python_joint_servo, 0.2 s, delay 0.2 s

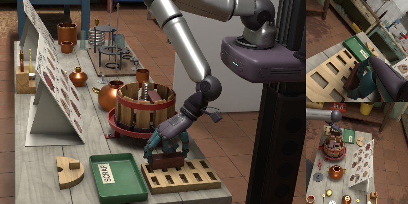R joints 1 80 51 114 44 -68 -60, 414 265 55, 0 -7 -100, 98 19 -1, 56, tips 14 -1 124, 19 32 78, 2 107 126, -13 114 119, -29 107 101. Torso joints 773. Base. Camera 832 1543 799, -25 -89 -39, -97 24 6
arm.servo_j([0.025, 1.403, 0.892, 1.991, 0.777, -1.182, -1.045])
arm.gripper.move(0.056)
arm.move_thumb(0.014, -0.001, 0.124)
arm.move_index(0.019, 0.032, 0.078)
arm.move_middle(0.002, 0.107, 0.126)
arm.move_ring(-0.013, 0.114, 0.119)
arm.move_little(-0.029, 0.107, 0.101)
torso.move(0.773)
base.move(0.000, 0.000, 0.000)

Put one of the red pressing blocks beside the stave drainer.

arm.servo_j([0.025, 1.405, 0.892, 1.990, 0.779, -1.180, -1.046])
arm.gripper.move(0.079)
arm.move_thumb(0.023, -0.014, 0.123)
arm.move_index(0.019, 0.032, 0.079)
arm.move_middle(0.002, 0.126, 0.120)
arm.move_little(-0.030, 0.108, 0.100)
